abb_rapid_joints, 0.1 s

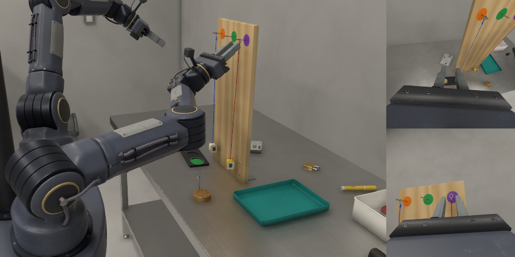R joints -23 95 71 50 147 65 -75, 643 276 1233, 82 18 54, 22 -98 0, 23. L joints 63 18 19 62 32 64 106, 495 591 1205, 78 -18 -59, -22 -98 1, 23. Torso joints 539. Camera 89 -909 1433, 32 88 -35, 94 -33 1
T_ROB_R: MoveAbsJ [-23.1,95.2,71.1,50.2,146.6,65.2,-74.7], vmax, fine, tool0;
T_ROB_R: g_MoveTo 23.5;
T_ROB_L: MoveAbsJ [63.4,17.9,18.8,62.1,31.6,63.9,105.7], vmax, fine, tool0;
T_ROB_L: g_MoveTo 23.5;
Set_torso [539.4];

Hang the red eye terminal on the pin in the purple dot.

T_ROB_R: MoveAbsJ [-21.7,94.9,71.2,57.0,147.2,69.8,-77.7], vmax, fine, tool0;
T_ROB_R: g_MoveTo 53.5;
